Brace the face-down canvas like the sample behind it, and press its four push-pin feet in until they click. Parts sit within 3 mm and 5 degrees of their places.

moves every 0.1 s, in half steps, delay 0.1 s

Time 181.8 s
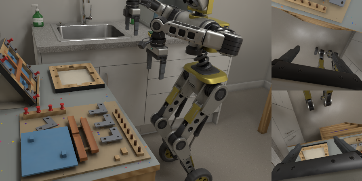C527 R501599618500600500539500408110e501556690 L530621532500600500461500592110e597576507

hold
B500500502
B500500508
B500500516
B500500524
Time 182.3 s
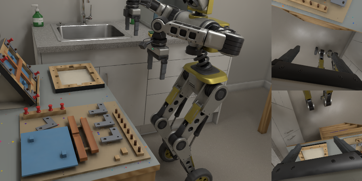C527 R502599617500600500541500409110e500556689 L532621530500600500459500591110e599576507

L501500499 B500500532
R501500499 B500500540
B500500547
L501500499 B500500553
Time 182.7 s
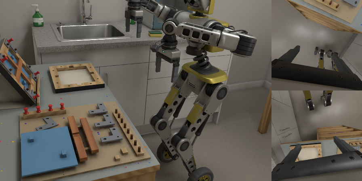C527 R504599606500600500550500413110e496556679 L544621524500600500449500586110e611576507

B500500558
B500500564
B500500569
R501500499 B500500573
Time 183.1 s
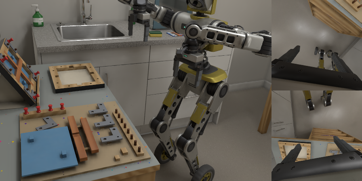C527 R511599589500600500565500424110e490556659 L565621515500600500434500575110e634576511

L501500501 B500500576
B500500578
B500500580
B500500581
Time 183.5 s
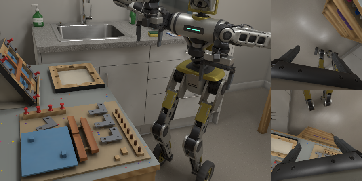C527 R525599569500600500581500442110e487556632 L595621510500600500418500558110e662576522

B500500582
B500500581
B500500579
B500500577
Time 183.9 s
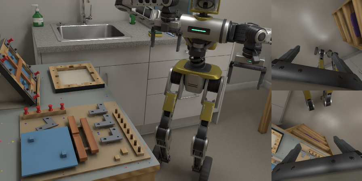C527 R544599552500600500593500464110e491556604 L626621512500600500407500536110e688576541

B500500574
B500500570
B500500566
B500500561
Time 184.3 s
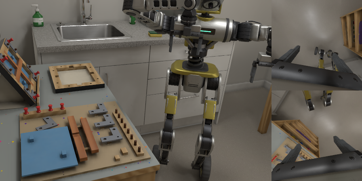C527 R564599541500600500599500486110e501556580 L653621521500600500401500514110e707576563

B500500555
R499500499 B500500548
L499500499 B500500541
B500500534
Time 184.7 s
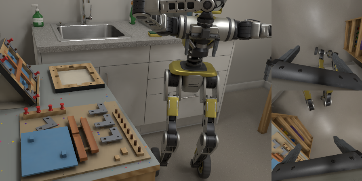C527 R580599536500600500600500502110e512556563 L671621531500600500400500498110e718576583

R499500501 B500500527
B500500519
B500500511
R499500499 L499500499 B501500503
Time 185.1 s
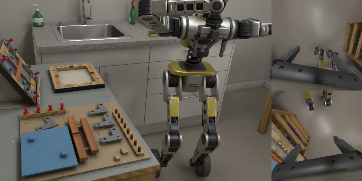C527 R587599535500600500600500510110e519556556 L678621536500600500400500490110e722576593

B506500493
B514500482
B523499471
R497502497 L498502496 B532499461
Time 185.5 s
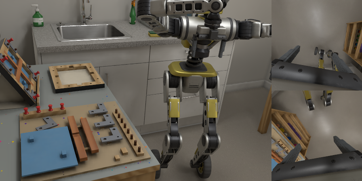C527 R584599532500600500600500506110e517556555 L675621530500600500400500493110e721576588

L497500497 B540498452
B546498444
B551497437
L499500499 B556497431
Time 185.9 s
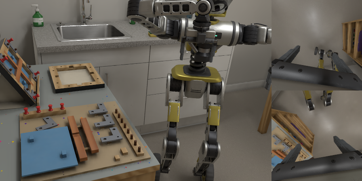C527 R568599517500600500600500491110e507557551 L658621501500600500400500509110e714576554

B559496426
B562495423
R499500501 B563495422
L497500500 B562496423
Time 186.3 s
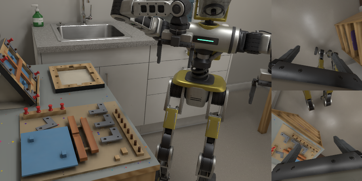C527 R542599501500600500595500468110e490557548 L626621465500600500405500532110e692576505

B560496425
B557496429
B553496434
B548497440
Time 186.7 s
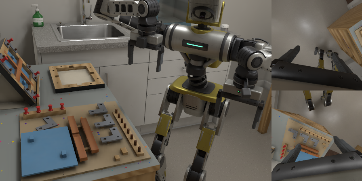C527 R512599492500600500585500447110e473557549 L586621437500600500415500552110e659576460

B542498448
B534499457
L504498501 B526499467
B518499477
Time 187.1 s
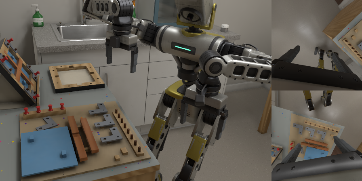C527 R492599489500600500576500435110e461557552 L556621424500600500424500565110e630576434

R503498500 B510500488
L503500500
hold
hold
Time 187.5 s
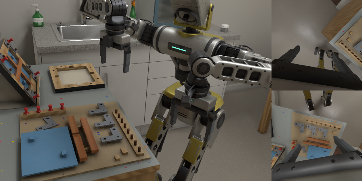C527 R488599489500600500574500433110e458557553 L551621422500600500426500567110e622576428

hold
hold
hold
R491514489501514496489 L545500501500484500500
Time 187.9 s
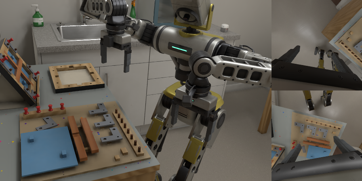C527 R488599489500600500574500433110e458557553 L551621422500600500426500567110e622576428

R482528475502530491479 L589500501500468500500
R480532468504536490500 L605500502500462500500
R479532470502534491490 L603500503500462500500
R478532471502534491500 L602500502500462500500
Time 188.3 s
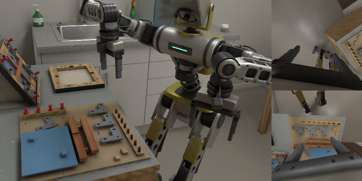C527 R485604484506600501558497419079e457559551 L569621422500600500412500548110e637579432

R479532470502536491491 L596500502501464499500
R479532470502536491500 L559500501501478499500
R479532470501534490491 L518500501
R476532470501534490500
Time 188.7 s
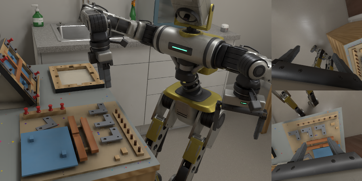C527 R480611477514599501534496406061e457564547 L585621422500600500404500529110e652585442

R478532468501534490492
R479530470501534490500e501514487
R479530470500534492492
R479532470500536492500
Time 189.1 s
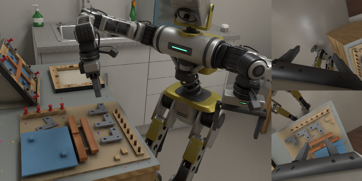C527 R475618470521598497508495400045e457568544 L585621423500600500404500529110e652585442

R478532468501536490494
R479530467500534489500
R479530467498534490495
R478532468498534493500
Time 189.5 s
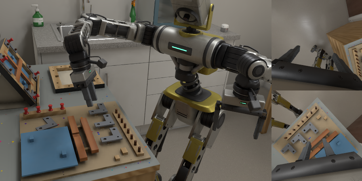C527 R470625463527596491481496402034e457573541 L585621423500600500404500529110e652585442

R478532468497534492497
R477530465497536492500
R477530465497536492500
R477530465495534490500
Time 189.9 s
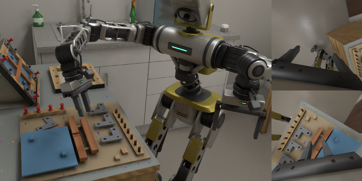C527 R465632456530594482455497411031e457578538 L585621423500600500404500529110e652585442

R476532467494534492500
R476532467494534492500
R476530467494534492500
R475530466494536492500
